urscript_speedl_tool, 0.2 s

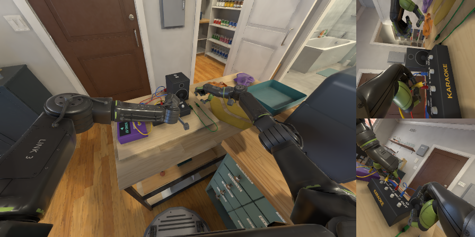R 118 425 582, -60 77 21, -68 -64 35, 16, tips 17 25 106, 17 69 108, 6 43 74, -10 40 66, -21 39 60. L -60 437 525, -50 67 55, -54 26 -80, 1, tips 18 -34 107, 19 -55 108, 7 -45 62, -10 -43 56, -22 -42 50. Base. Camera 576, 0 72 70, 100 0 0

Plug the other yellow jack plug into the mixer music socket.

speedl(in_tool([0.000, 0.000, 0.000, 0.00, 0.00, 0.00]), a=5) # right
rq_move(213) # right
set_thumb([0.000, 0.000, 0.000]) # right
set_index([0.000, 0.000, 0.000]) # right
set_middle([0.000, 0.000, 0.000]) # right
set_ring([0.000, 0.000, 0.000]) # right
set_little([0.000, 0.000, 0.000]) # right
speedl(in_tool([-0.071, 0.014, 0.064, 0.23, -0.45, 0.51]), a=5) # left
rq_move(255) # left
set_thumb([0.000, 0.000, 0.000]) # left
set_index([0.000, 0.000, 0.000]) # left
set_middle([0.000, 0.000, 0.000]) # left
set_ring([0.000, 0.000, 0.000]) # left
set_little([0.000, 0.000, 0.000]) # left
set_base([0.000, 0.000, 0.00])
